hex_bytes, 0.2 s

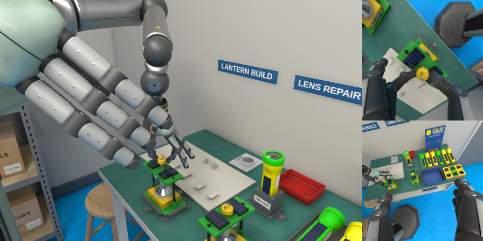R -74 103 272, 58 73 35, 48 3 -88, 126, tips 0 -75 145, 23 74 147, 0 74 147, -23 74 147. L -67 421 679, 3 100 0, -98 3 22, 22, tips 0 20 145, 23 -78 145, 0 -19 146, -23 -87 141. Base. Camera 587, -1 41 91, 100 2 0

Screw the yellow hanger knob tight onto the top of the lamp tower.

80080080080080080000080080080080080080080080080080080080080680A82A827808800F1D800800800800800800800800800800800800800800800
